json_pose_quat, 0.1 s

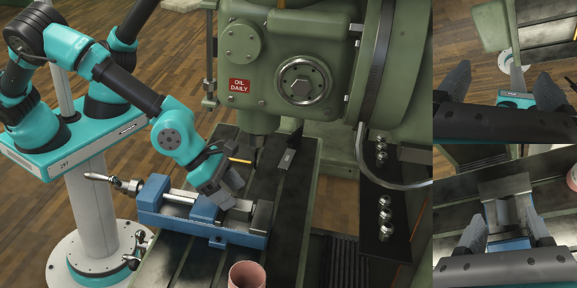R 843 -160 102, 68 23 -70, 33 -94 0, 58. L 666 283 237, 0 0 -100, 0 -100 0, 94. Camera 1251 -742 726, -50 65 -57, 79 61 0
{"right": {"position": [0.843, -0.160, 0.102], "rotation": [0.064, -0.908, -0.154, -0.384], "gripper": 0.058}, "left": {"position": [0.666, 0.283, 0.237], "rotation": [0.000, 1.000, 0.000, 0.000], "gripper": 0.094}}

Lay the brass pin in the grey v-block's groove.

{"right": {"position": [0.796, -0.157, 0.117], "rotation": [0.063, -0.913, -0.159, -0.371], "gripper": 0.055}}
